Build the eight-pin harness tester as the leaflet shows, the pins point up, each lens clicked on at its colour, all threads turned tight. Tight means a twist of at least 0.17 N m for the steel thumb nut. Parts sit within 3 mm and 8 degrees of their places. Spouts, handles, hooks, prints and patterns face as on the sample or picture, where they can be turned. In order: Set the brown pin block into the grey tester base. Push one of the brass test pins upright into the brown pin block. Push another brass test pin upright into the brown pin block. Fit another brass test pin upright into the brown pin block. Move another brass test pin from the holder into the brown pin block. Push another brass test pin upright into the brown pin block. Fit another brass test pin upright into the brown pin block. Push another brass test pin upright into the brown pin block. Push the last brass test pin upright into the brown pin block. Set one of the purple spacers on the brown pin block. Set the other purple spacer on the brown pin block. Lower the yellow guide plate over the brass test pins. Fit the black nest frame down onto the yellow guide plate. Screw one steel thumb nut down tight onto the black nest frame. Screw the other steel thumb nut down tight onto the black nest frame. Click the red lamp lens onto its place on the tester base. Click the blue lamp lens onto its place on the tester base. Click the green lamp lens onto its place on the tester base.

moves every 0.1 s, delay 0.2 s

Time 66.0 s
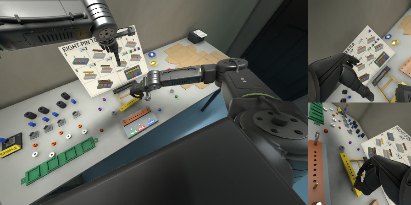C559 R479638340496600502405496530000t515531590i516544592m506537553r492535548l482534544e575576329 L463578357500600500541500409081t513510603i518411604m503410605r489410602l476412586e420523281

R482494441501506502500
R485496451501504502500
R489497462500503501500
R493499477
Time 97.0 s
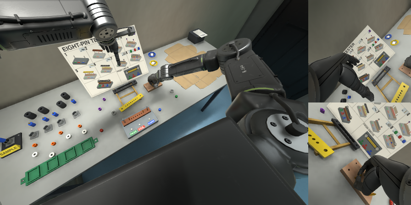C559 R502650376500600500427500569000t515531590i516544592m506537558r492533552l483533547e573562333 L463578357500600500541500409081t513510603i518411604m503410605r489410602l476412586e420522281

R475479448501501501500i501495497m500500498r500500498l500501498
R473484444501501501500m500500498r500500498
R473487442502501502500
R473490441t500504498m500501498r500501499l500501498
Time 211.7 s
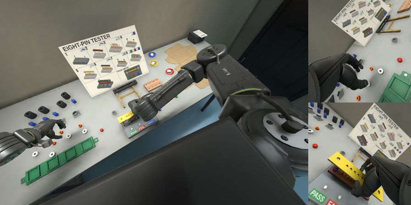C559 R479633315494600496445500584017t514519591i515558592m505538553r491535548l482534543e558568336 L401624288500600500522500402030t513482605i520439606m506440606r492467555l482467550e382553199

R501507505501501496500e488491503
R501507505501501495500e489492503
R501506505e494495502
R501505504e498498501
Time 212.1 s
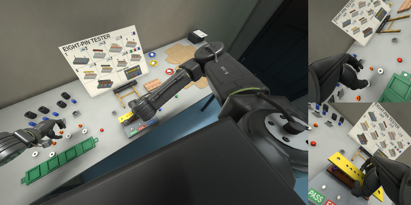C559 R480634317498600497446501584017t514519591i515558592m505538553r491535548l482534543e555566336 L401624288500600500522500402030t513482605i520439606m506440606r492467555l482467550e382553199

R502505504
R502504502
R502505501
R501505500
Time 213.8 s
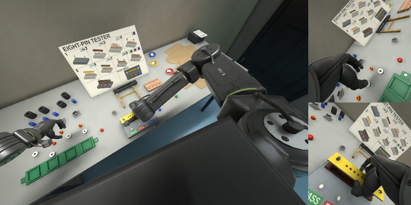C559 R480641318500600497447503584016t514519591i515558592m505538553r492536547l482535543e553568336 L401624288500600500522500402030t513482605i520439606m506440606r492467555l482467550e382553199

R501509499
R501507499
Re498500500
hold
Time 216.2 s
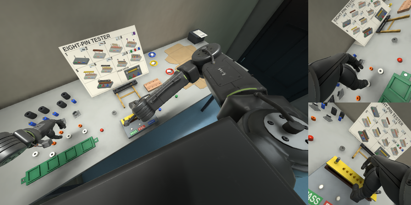C559 R480638318500600497446503584029t513511591i513568591m505536562r492534554l482533550e553566336 L401624288500600500522500402030t513482605i520439606m506440606r492467555l482467550e382553199

Rr500500501
hold
hold
hold
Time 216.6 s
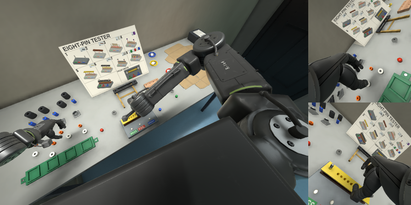C559 R479633320500600497447503584029t513511591i513568591m505536562r492534555l482533550e552559338 L401624288500600500522500402030t513482605i520439606m506440606r492467555l482467550e382553199

Rt501499503i500502505m500500504
Rt501494509i501509511m499504518
Rt502486512i502517512m499523536
Rt500481509i506517508m500544538
Ri505509504m501548525
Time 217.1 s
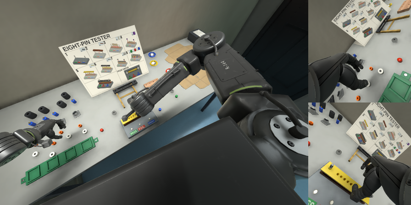C559 R479633320500600497447503584032t514509594i513571596m505536568r492534555l482533550e552559338 L401624288500600500522500402030t513482605i520439606m506440606r492467555l482467550e382553199

Ri502504501m501533509
Rt499497500i502501500m501517500
hold
Rt499499500
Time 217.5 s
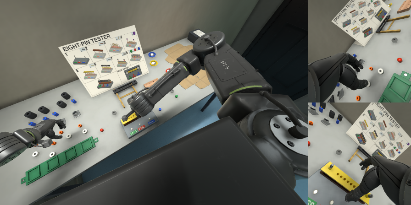C559 R479633320500600497447503584081t514491603i518588605m505583606r492534555l482533550e552559338 L401624288500600500522500402030t513482605i520439606m506440606r492467555l482467550e382553199

hold
R500499501t500502501i500498501m500497500
R497499509t500508501i500492501m500492500
R493500520t500511501i500488501m500488500
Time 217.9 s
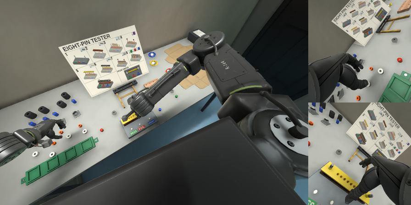C559 R479633320500600497447503584081t513489603i520589604m505590605r492534555l482533550e552559338 L401624288500600500522500402030t513482605i520439606m506440606r492467555l482467550e382553199

R487501534t500512500i500488500m500488500
R482501545501499500500t500512500i500489500m500488500e496493501
R479501553i500495500e492492501
R477502556502498501500t500507500i500497500m500496500e489492501
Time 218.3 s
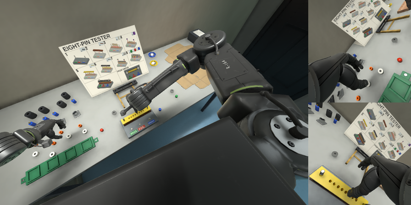C559 R475633328500600497447503584062t513502604i520576605m505577605r492534555l482533550e552558338 L401624288500600500522500402030t513482605i520439606m506440606r492467555l482467550e382553199

R477502557t500503500i500499500m500498500
R477503557t500503500i500496500m500496500
R477504557502499501500t500506500i500497500
R477507557t500502500i500499500m500498500e472506497
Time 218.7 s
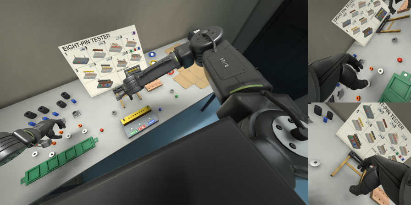C559 R467634347501600498445502583049t513509604i520572605m505571605r492534555l482533550e549556338 L401624288500600500522500402030t513482605i520439606m506440606r492467555l482467550e382553199

R478510555502499501500t500503500i500499500m500498500e469509495 Le499497503
R480513550t500498500i500499500m500499500e467512493
R486516537501499501500m500500499
R492518523i500499500m500501500
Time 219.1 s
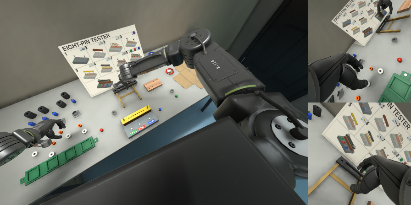C559 R459637366500600499444501583043t513513604i520569606m505567605r492534555l482533550e540557337 L401624288500600500522500402030t513482605i520439606m506440606r492467555l482467550e382553198

R497513511
R500507504
R501502501501500500500
R501500499
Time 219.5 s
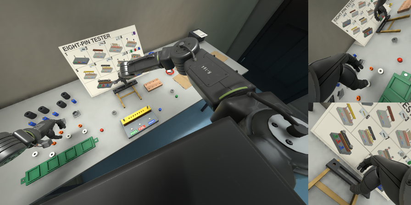C559 R456642374500600499443501582045t513511604i520568606m505568605r492534555l482533550e533562334 L401624288500600500522500402030t513482605i520439606m506440606r492467555l482467550e382552199

hold
hold
hold
hold
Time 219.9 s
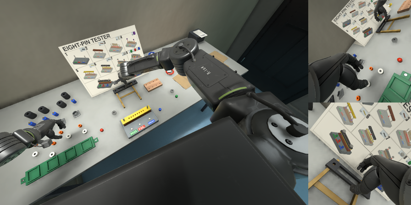C559 R456643375500600500443500582045t513511604i520568606m505568605r492534555l482533550e533563334 L401624288500600500522500402030t513482605i520439606m506440606r492467555l482467550e382552199

hold
R501505501
R500511502
R499518502500501500500
R499520502
R500519501
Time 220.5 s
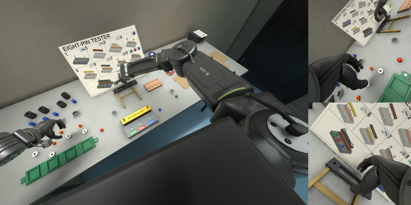C559 R455645375500600500443500582045t513511604i520568606m505568605r492534555l482533550e532564334 L401624288500600500522500402030t513482605i520439606m506440606r492467555l482467550e382552199

R501515500
R501510499
R501505499
hold
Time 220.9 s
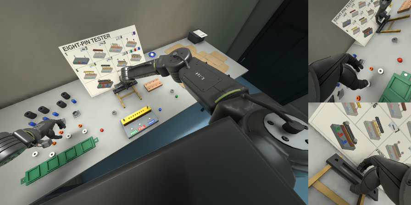C559 R455651376500600500444500583045t513511604i520568606m505568605r492534555l482533550e529569332 L401624288500600500522500402030t513482605i520439606m506440606r492467555l482467550e382552199

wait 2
Rt500503500i500497500m500497500
Rt500505500i500495500m500495500
Ri500495500m500495500
Rt500505500i500495500m500495500
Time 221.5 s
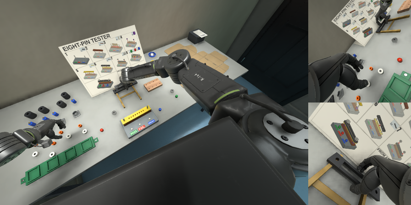C559 R455652376500600500444500583044t513511604i520567606m505568605r492534555l482533550e529570331 L401624288500600500522500402030t513482605i520439606m506440606r492467555l482467550e382552199

Rt500504500i500494500m500495500
Rt500504500i500494500m500495500
Rt500504500i500494500m500495500
Rt500499500i500499500m500495500
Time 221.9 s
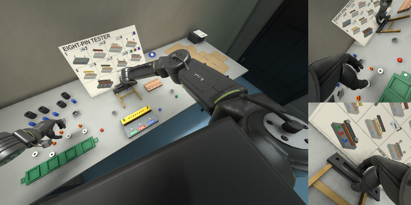C559 R455652376500600500444500583032t513517604i520561606m505561605r492534555l482533550e529570331 L401624288500600500522500402030t513482605i520439606m506440606r492467555l482467550e382552199

Rt500504499i500497499m500498499
Rt501512497i499494498m500496498r500500498l500500499
Rt501520495i499491497m500494497l500500498
Rt501521495i499490498m500492497r500500497
R501497499i499490497l501500498
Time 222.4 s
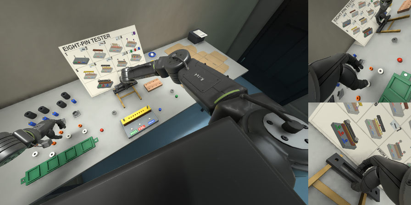C559 R455652376500600500444500583028t513517604i520557605m505558605r492534555l482533550e529570331 L401624288500600500522500402030t513482605i520439606m506440606r492467555l482467550e382552199

R501487499t502519495m499491497r500500498l501500498
R502476497i499489497r500500498e506483507
R507465487r500500498l500500498e519472511
R513460473e526469514
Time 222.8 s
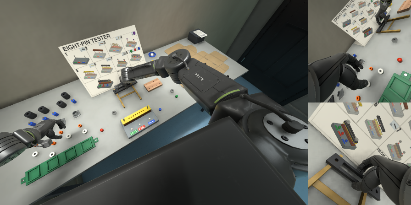C559 R455652376500600500444500583026t512519604i520557605m506558605r492534552l483533547e529570331 L401624288500600500522500402030t513482605i520439606m506440606r492467555l482467550e382552199

R519461459r500500498l500500498e533470513
R523467449e533475510
R525473443500501500500e531480507
R526478441r500501498l500501499e528486504 Le499499502
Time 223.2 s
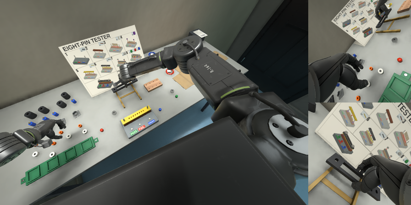C559 R458639369500600501444500583026t513519604i520557605m505558605r492534550l482533545e537560336 L401624288500600500522500402030t513482605i520439606m506440606r492467555l482467550e382552199

R526482440e522492502
R526484439e519494501
R526488438499501500500e515496501
R527490438e509499500
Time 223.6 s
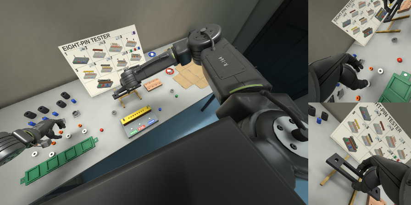C559 R466631350500600501445499583026t513519604i520557605m505558605r492534548l482534544e548554338 L401624288500600500522500402030t513482605i520439606m506440606r492467555l482467550e382552199

R526494439t503520495r499501499l500501499e503501500
R525498443e494497500
R520506455e490500500
R514511469e489505499
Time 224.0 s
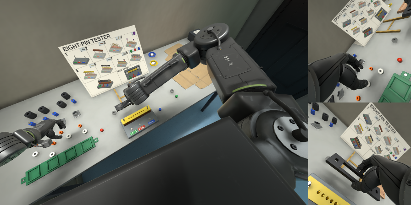C559 R475628329499600501446499584026t513519604i520557605m505558605r492535548l482534543e552554338 L401624288500600500522500402030t513482605i520439606m506440606r492467555l482467550e381552199

R508511483
hold
R502502497
hold
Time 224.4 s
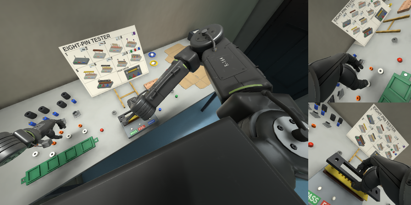C559 R480630317499600501446499584026t513519604i520557605m505557605r491535547l482535543e549555338 L401624288500600500522500402030t513482605i520439606m506440606r492467555l482467550e382552199

hold
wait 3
R502501501
R502502503499501500500
R501503504
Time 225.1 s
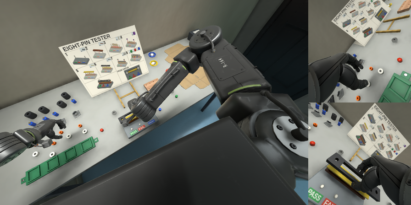C559 R480631316500600500446500584026t513519604i520557605m505557605r491535547l482535543e548555338 L401624288500600500522500402030t513482605i520439606m506440606r492467555l482467550e382552199

R501504504498500500500
R501504504499500500500
R502505504
R501504503
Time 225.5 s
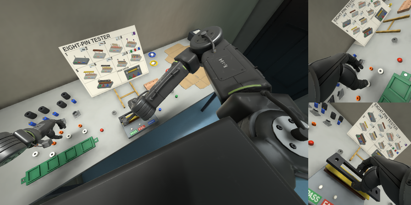C559 R480632317500600499446501584026t513519604i520557605m505557605r491535547l482535543e549556338 L401624288500600500522500402030t513482605i520439606m506440606r492467555l482467550e381552199

R501504502
R501504501
R501505500
R502504499
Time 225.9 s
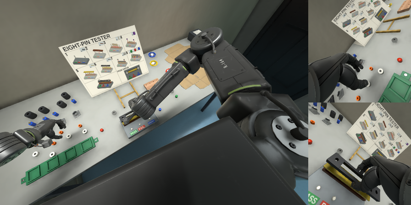C559 R480634319500600499446501584026t513519604i520557605m505557605r491535547l482535543e550557338 L401624288500600500522500402030t513482605i520439606m506440606r492467555l482467550e381552199

hold
hold
hold
R501500499t501523493i498488497m500491497r500501500
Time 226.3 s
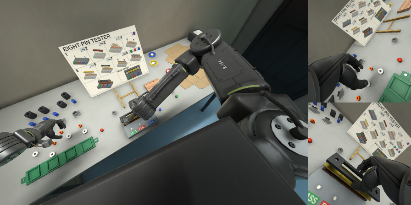C559 R480635319500600499446501584026t513519604i520557605m505557605r491535547l482535543e550558338 L401624288500600500522500402030t513482605i520439606m506440606r492467555l482467550e381552199

R501502499t502525492i498487496m500490496
R501504499m500489496
R501507499
R501510499
R501512499
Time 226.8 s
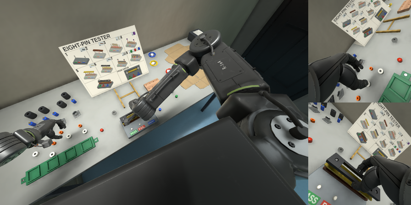C559 R480636318500600499446501584026t513519604i520557605m506557605r491536547l482535543e550558338 L401624288500600500522500402030t513482605i520439606m506440606r492467555l482467550e382552199

R502511500e497505499
R502509500
hold
R501507500
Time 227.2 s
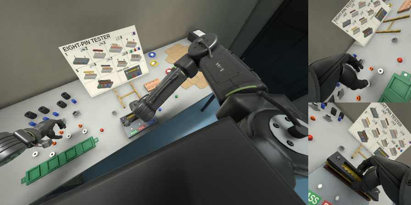C559 R480639319500600499446501584025t513519604i520557605m506557605r491536547l482535543e549561337 L401624288500600500522500402030t513482605i520439606m506440606r492467555l482467550e381552199

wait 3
R502504499
R502501499
hold
hold
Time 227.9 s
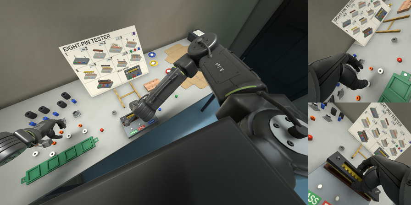C559 R480640319500600499446501584025t513518604i520556605m506557604r491536547l482535543e548560338 L401624288500600500522500402030t513482605i520439606m506440606r492467555l482467550e381553200

hold
hold
Rt501519495i499490498m499492497
Rt500507499i500497499m500497499
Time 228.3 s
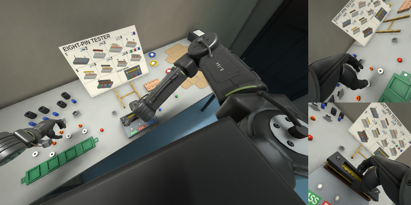C559 R480639319500600499446501584026t513519604i520557605m506557605r491536547l482535543e549560338 L401624288500600500522500402030t513482605i520439606m506440606r492467555l482467550e381552199

Rt500499500i500501500m500501500
Rt500499500i500501500
Rt500498500i500502500m500502500
Rt500498500i500502500m500502500
Rt500495500i500506500m500506500r500499501l500499501
Rt500494500i500508500m500508500r500500503
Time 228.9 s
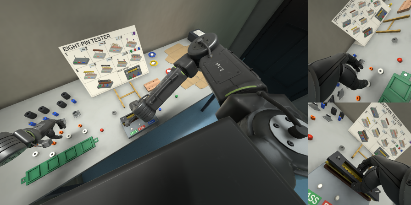C559 R480640318500600499446501584030t513516604i520559605m506559605r491536547l482535543e549560337 L401624288500600500522500402030t513482605i520439606m506440606r492467555l482467550e381552199

Rr500499503l500498504
Rt500498500r500498504l500499503
R501499500r500498505
Rr500499504l501500504
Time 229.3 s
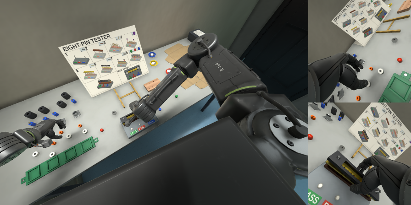C559 R480640318500600499446501584043t513511604i520567605m506567605r491535550l481533545e549561337 L401624288500600500522500402030t513482605i520439606m506440606r492467555l482467550e381552199

R501498500r500500504
R501493500r500500502
R501487499
R501479499
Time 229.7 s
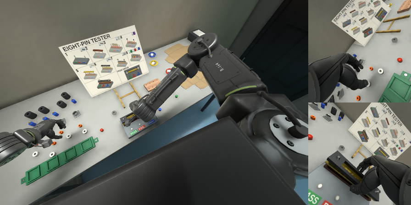C559 R480640318500600499446501584044t513511604i520567605m506568605r491534555l482533549e549560337 L401624288500600500522500402030t513482605i520439606m506440606r492467555l482467550e382552199

R502474499e504483502
R501474500e503481502
R501478500e503482502
R501486500
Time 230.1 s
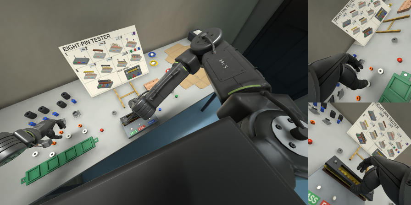C559 R480632318500600499446501584044t513511604i520567605m506568605r492534555l482533550e550557338 L401624288500600500522500402030t513482605i520439606m506440606r492467555l482467550e381552199

hold
hold
hold
hold
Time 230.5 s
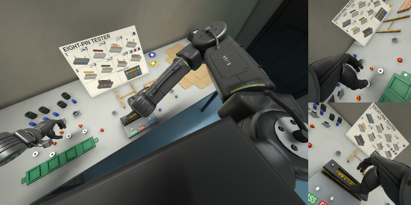C559 R480628319500600499446501584044t513511604i520567605m506568605r492534555l482533550e550553338 L401625288500600500522500402030t513482605i520439606m506440606r492467555l482467550e381552199

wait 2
R496499496t500506500i500495500m499495500e492499500
R490499492t500511500i500489500m499489500e480495499
R480499485t500512500i500488500m500489500e462489497
R474500481501500500500t500511500i500488500m500489500e451484494
R474499482t500502500i500499500m500499500e453485492
R480499485501500500500t501510498i499496499m500495499r500500499l500500499e465489493
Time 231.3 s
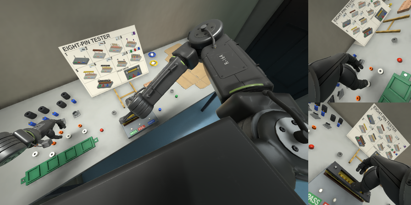C559 R477628316500600499446501584027t513519605i520558605m505559605r492534555l482533550e545551338 L401624288500600500522500402030t513482605i520439606m506440606r492467555l482467550e381552199

R489499492t500502500i500497500m500497500r500501500l500500501e480494495
R497499496t500503500r500500501
Rt500504499i500498500m500498500r501500500l500499500
Rt501515495i499493498m500493497r500500498l500500498
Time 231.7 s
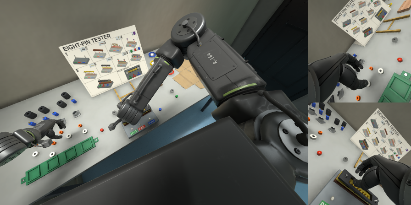C559 R470628311500600500446500584013t513528604i520553605m505553605r492534555l482533549e532547336 L401624288500600500522500402030t513482605i520439606m506440606r492467555l482467550e382552199

Rt500502500i499499500m500499500r500500499l501500500
R501501499t501507498i499495499m500496499r500500499l500500499
R501506500t499492503i501504501m500503502r500500501l500500501
R501512500i501503501r500500501
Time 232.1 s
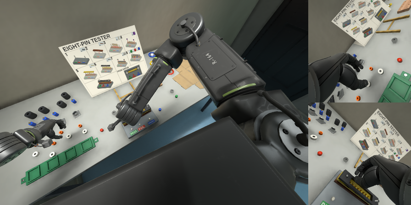C559 R469628311500600500446500584000t514536602i519547604m505548603r492534554l482533549e531547335 L401624288500600500522500402030t513482605i520439606m506440606r492467555l482467550e381552199

R501516500t499493502
R502517499
R501513499
R501510499
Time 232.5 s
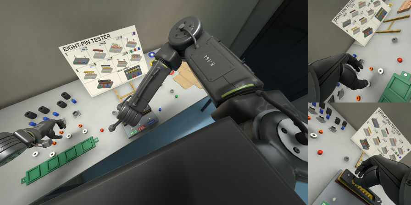C559 R469631311500600500446500584009t513529604i520551605m505550605r492534555l482533550e531549335 L401624288500600500522500402030t513482605i520439606m506440606r492467555l482467550e382552199

R501507499
R502508499
hold
Ri500501500
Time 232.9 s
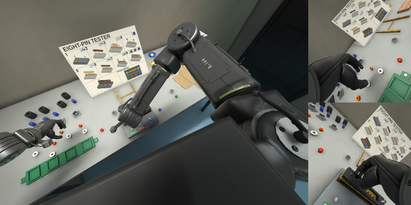C559 R469635311500600500446500584010t512527604i520550605m505551605r492534555l482533550e530552335 L401624288500600500522500402030t513482605i520439606m506440606r492467555l482467550e381553199

hold
R502508499t501500500i500502501
hold
Ri500500501
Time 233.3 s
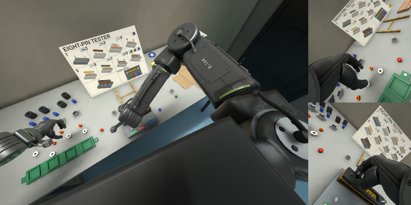C559 R469636311500600500446500584011t512527604i520551605m505551605r492534555l482533550e530553336 L401625288500600500522500402030t513482605i520439606m506440606r492467555l482467550e381553200

Ri500499500
R502498499
hold
hold
